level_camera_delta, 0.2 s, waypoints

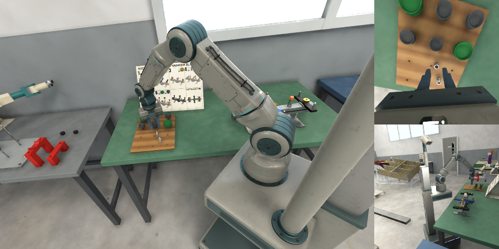R -227 578 718, 0 100 1, 93 0 36, 29. Base. Camera 1451, -6 63 77, 100 9 0

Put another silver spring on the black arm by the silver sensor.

R500525501499501500500 B500500500
